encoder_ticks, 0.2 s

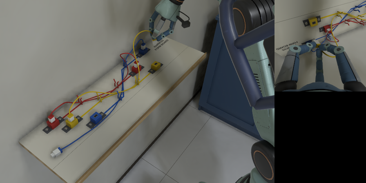R joints 39 19 73 35 78 -90, 508 -237 127, 31 32 -90, 64 62 44, 8, tips 0 -22 147, 7 1 142, -7 1 142. Torso joints 112. Base. Camera 65 558 728, 39 -60 -70, -84 -55 0
2489,2268,2874,2444,2934,1029,8,0,-22,147,7,1,142,-7,1,142,112,0,0,2048

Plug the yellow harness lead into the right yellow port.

2500,2278,2909,2508,2947,967,0,0,-21,147,-2,-1,137,1,-1,138,112,0,0,2048
